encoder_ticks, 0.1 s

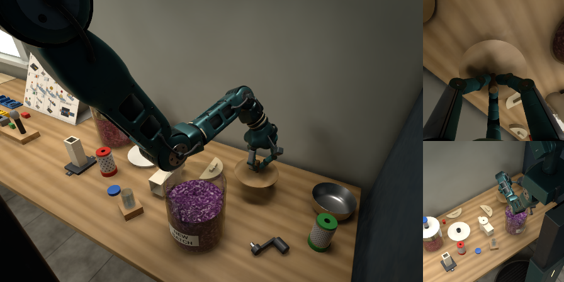R joints 15 21 80 -32 -77 -125, 510 -178 116, 0 0 -100, -35 94 0, 10, tips 0 -14 152, 11 6 152, -11 6 152. Torso joints 780. Base. Camera -128 -343 671, 72 37 -58, 46 -89 0
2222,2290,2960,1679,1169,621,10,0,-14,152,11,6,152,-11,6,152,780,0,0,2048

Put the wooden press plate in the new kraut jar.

2236,2262,3127,1712,1067,507,0,0,-2,145,-6,-4,141,6,-3,141,780,0,0,2048
